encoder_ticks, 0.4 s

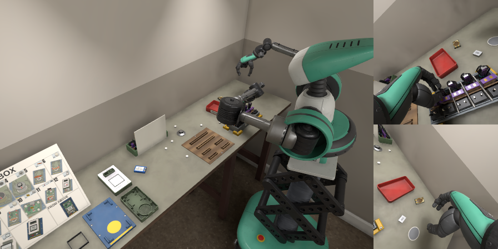R joints -13 83 37 110 85 -70 7, 479 -418 203, -1 0 -100, 98 17 -1, 44, tips 15 17 125, 24 76 125, 6 76 126, -10 41 66, -22 39 59. L joints 103 3 -101 103 54 -78 98, 416 -162 90, -2 -6 -100, -98 18 1, 9, tips 16 -33 124, 24 -58 126, 6 -58 125, -10 -43 56, -22 -42 51. Torso joints 218. Base. Camera 79 1049 964, 38 -69 -62, -88 -48 0
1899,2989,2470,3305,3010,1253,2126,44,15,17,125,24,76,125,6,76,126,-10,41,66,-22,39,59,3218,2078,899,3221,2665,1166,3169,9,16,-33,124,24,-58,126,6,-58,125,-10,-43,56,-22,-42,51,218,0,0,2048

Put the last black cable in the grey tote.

1899,2989,2470,3305,3010,1254,2126,43,15,17,125,24,76,125,6,75,126,-10,40,66,-21,39,60,3218,2080,899,3223,2664,1166,3169,9,15,-32,124,24,-59,126,6,-59,125,-10,-42,56,-21,-42,51,218,0,0,2048
